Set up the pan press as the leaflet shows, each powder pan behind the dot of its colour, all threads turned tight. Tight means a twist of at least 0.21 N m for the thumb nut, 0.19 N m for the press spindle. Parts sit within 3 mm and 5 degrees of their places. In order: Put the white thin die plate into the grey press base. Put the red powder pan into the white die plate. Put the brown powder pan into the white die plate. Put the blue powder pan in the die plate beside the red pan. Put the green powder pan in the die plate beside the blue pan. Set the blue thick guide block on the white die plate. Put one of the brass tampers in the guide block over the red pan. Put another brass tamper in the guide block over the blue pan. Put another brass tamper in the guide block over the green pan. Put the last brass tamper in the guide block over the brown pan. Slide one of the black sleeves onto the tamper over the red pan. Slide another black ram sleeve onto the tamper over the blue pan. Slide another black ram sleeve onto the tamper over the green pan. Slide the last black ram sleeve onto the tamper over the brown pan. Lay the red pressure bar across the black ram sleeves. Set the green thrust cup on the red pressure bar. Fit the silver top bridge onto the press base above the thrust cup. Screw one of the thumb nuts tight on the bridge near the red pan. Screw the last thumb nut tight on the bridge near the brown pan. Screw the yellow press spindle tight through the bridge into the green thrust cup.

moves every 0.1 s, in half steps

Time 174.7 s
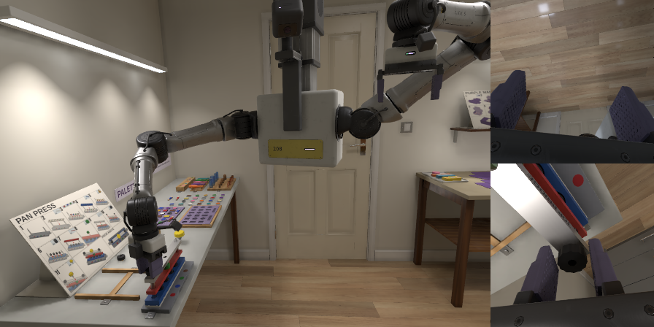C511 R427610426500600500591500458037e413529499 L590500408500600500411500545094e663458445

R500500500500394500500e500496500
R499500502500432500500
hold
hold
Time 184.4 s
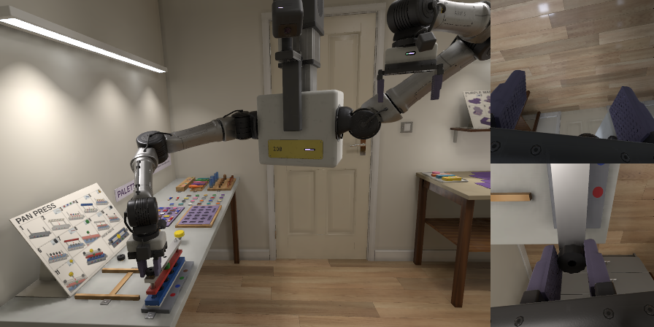C511 R427610426500600500600500507028e413530499 L590500408500600500411500545094e663458445

R500500500500546500500e499498502
R500500500500588500504
R500500500500610500500e499500502
R500500500500616500500
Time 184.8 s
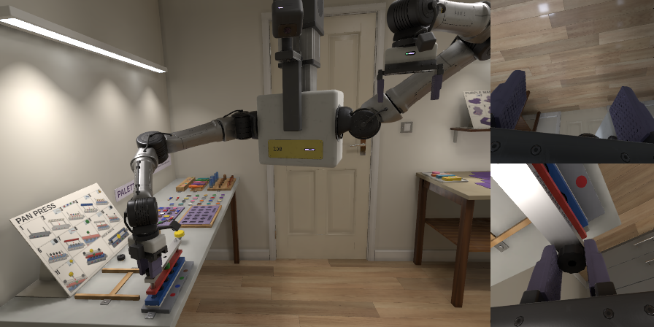C511 R427610426500600500585500447028e413530499 L590500408500600500411500545094e663458445

R500500500500616500500e499500502
R500500500500614500500
R500500500500614500500e499502502
R500500500500614500500
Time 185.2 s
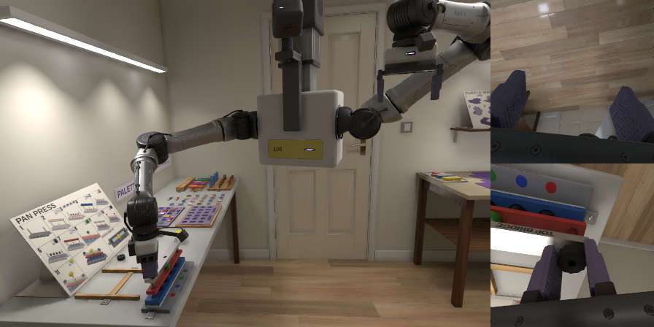C511 R427611426500600500518500402028e413530499 L590500408500600500411500545094e663458445

R500500500500616500500e499502502
R501500498500616500500
R501500498500616500500e501500498
R501500498500616500500
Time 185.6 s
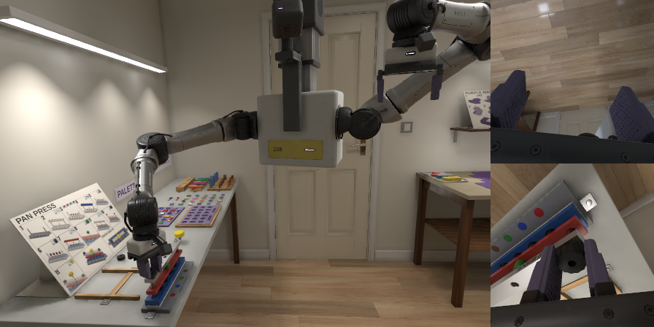C511 R427611426500600500438500421028e413531499 L590500408500600500411500545094e663459445

R501500498500614500500
R501500498500614500500e501500498
R501500498500616500500
R498500499500616500500
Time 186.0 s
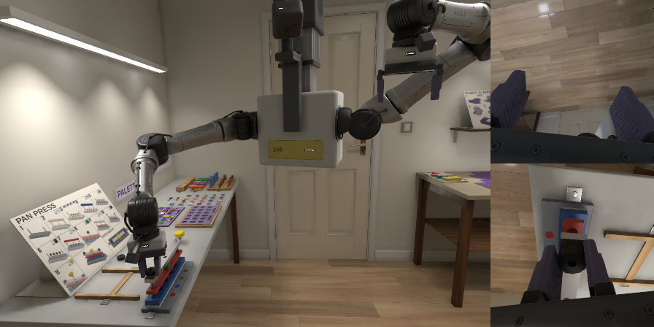C511 R427611426500600500400500493027e413531499 L590500408500600500411500545094e663459445

R500500500500616500500
R500500500500616500500e500500500
R500500500500614500500
R500500500500616500500
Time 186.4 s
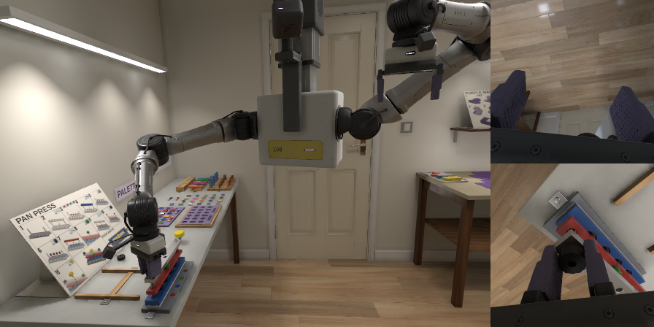C511 R427611426500600500428500569027e413532500 L590500408500600500411500545094e663459445

R500500500500616500500
R500500500500616500500e500500500
R500500500500614500500
R500500500500614500500
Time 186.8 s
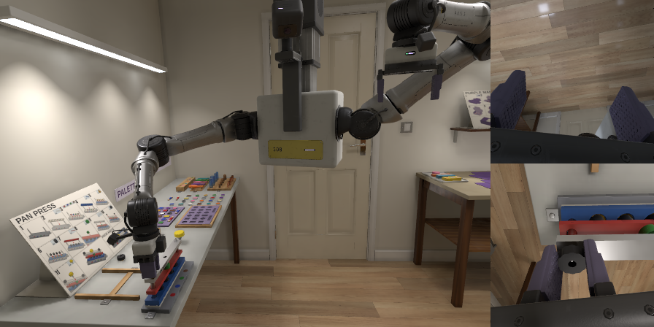C511 R427611426500600500504500600027e413533500 L590500408500600500411500545094e663459445

R500500500500614500500
R500500500500614500500e501502498
R500500500500616500500
R500500500500608500500
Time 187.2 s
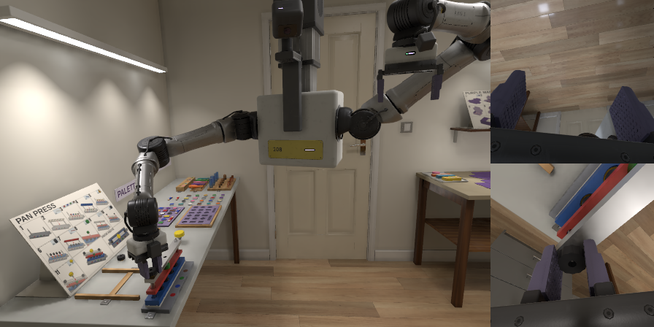C511 R427611426500600500576500565027e413534501 L590500408500600500411500545094e663459445

R500500500500568500500
R498500499500526500500
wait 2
R500500500500500500510
hold
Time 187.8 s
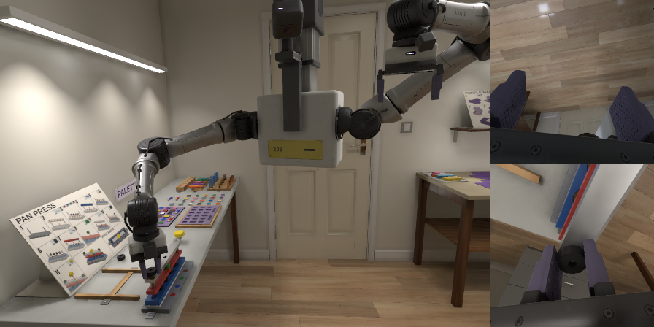C511 R427611426500600500588500548027e413535501 L590500408500600500411500545094e663459445

hold
hold
hold
hold
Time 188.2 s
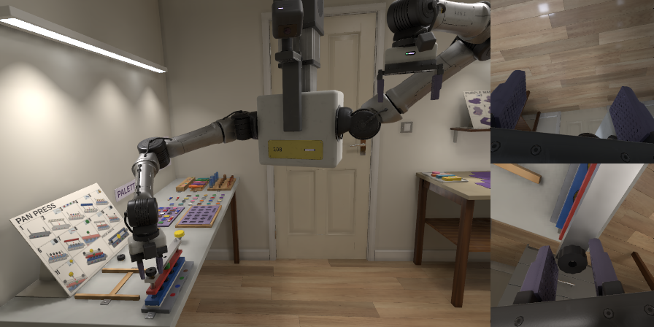C511 R427611426500600500588500548037e413535501 L590500408500600500411500545094e663459445

R500500500500492500500
R500500500500454500500
R500500500500412500500e501494498
R500500500500390500500
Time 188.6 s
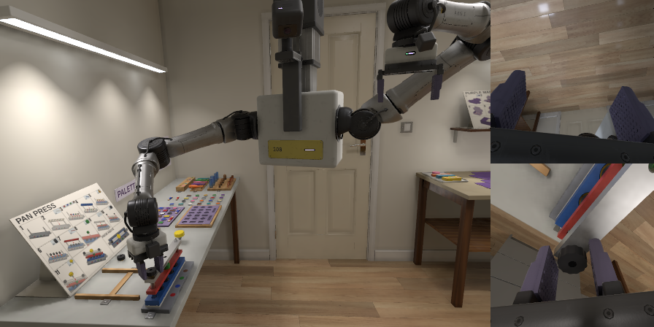C511 R427611426500600500575500566037e413535501 L590500408500600500411500545094e663458445

R501500498500386500500
R500500500500384500500e499492496
R500500500500384500500
R498498499500386500500
